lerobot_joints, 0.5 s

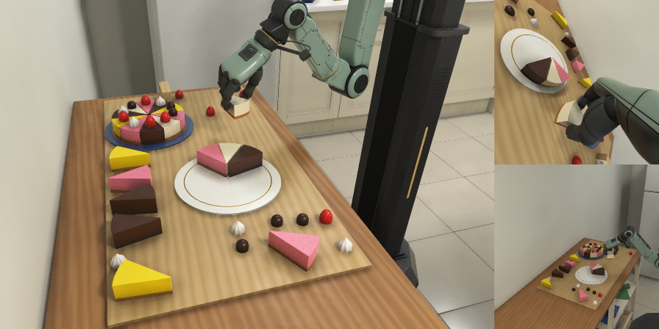R joints -19 -1 139 -12 -98 -19, 489 91 118, 14 -31 -94, 90 43 -1, 19, tips 20 31 148, 20 83 150, 8 53 81, -13 50 71. Torso joints 666. Base. Camera 753 1066 579, -25 -80 -55, -96 29 1
{"j1.pos": -19.1, "j2.pos": -0.7, "j3.pos": 138.9, "j4.pos": -12.2, "j5.pos": -98.4, "j6.pos": -19.2, "grip.pos": 16, "thumb_x.pos": 19.8, "thumb_y.pos": 30.5, "thumb_z.pos": 148.5, "index_x.pos": 19.8, "index_y.pos": 83.3, "index_z.pos": 149.5, "middle_x.pos": 8.2, "middle_y.pos": 53.3, "middle_z.pos": 80.9, "ring_x.pos": -13.3, "ring_y.pos": 49.9, "ring_z.pos": 71.4, "t1.pos": 665.5, "forward.pos": 0.0, "left.pos": 0.0, "turn_left.pos": 0.0}

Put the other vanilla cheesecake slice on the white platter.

{"j1.pos": -38.7, "j2.pos": 15.2, "j3.pos": 118.7, "j4.pos": -35.2, "j5.pos": -105.7, "j6.pos": 8.6, "grip.pos": 3, "thumb_x.pos": 20.4, "thumb_y.pos": 33.8, "thumb_z.pos": 148.1, "index_x.pos": 20.1, "index_y.pos": 79.3, "index_z.pos": 148.8, "middle_x.pos": 8.2, "middle_y.pos": 53.4, "middle_z.pos": 80.9, "ring_x.pos": -13.2, "ring_y.pos": 49.7, "ring_z.pos": 72.1, "t1.pos": 665.6, "forward.pos": 0.0, "left.pos": 0.0, "turn_left.pos": 0.0}
